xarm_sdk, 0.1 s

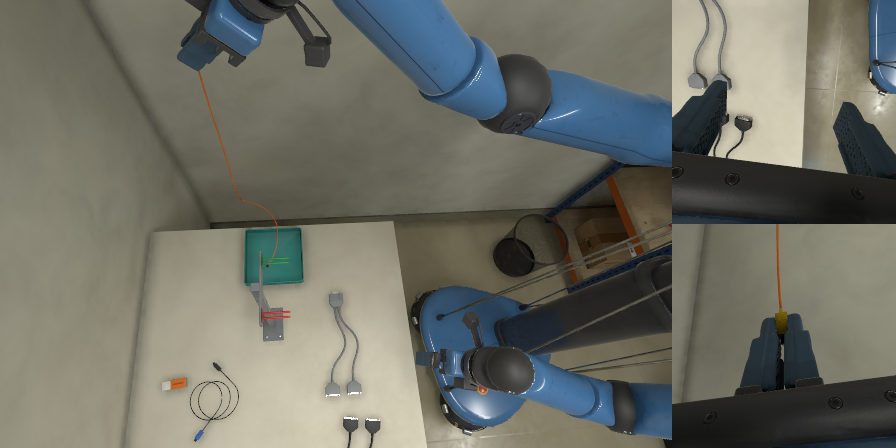R 804 -411 767, 58 -31 -75, 36 93 -10, 9. L 459 0 217, 17 -18 -97, -90 36 -23, 94. Camera 760 -9 1117, -16 -38 -91, -96 26 6
right.set_servo_cartesian([804.0, -410.8, 767.4, -172.2, 40.8, 164.1])
right.set_gripper_position(80)
left.set_servo_cartesian([458.6, 0.3, 217.1, -166.7, -5.9, -113.2])
left.set_gripper_position(850)

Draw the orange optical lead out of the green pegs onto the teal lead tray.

right.set_servo_cartesian([804.0, -410.8, 767.5, -172.2, 40.8, 164.1])
right.set_gripper_position(0)
left.set_servo_cartesian([458.5, 0.4, 217.1, -166.7, -5.9, -113.2])
